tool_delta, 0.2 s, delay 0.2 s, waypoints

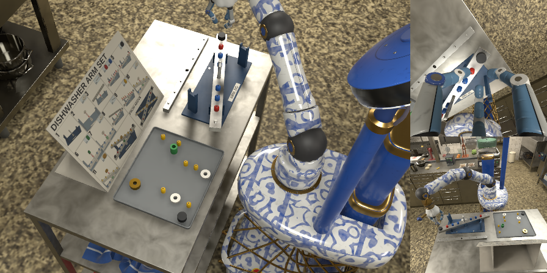R 98 1201 1325, 0 100 0, 100 0 -2, 34, tips 0 -25 146, 20 15 146, -21 13 146. Base. Camera 1360, 2 83 56, 100 -3 0

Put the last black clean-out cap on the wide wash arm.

R425487462500500468501t500500500i503499501m498500500 B500500500
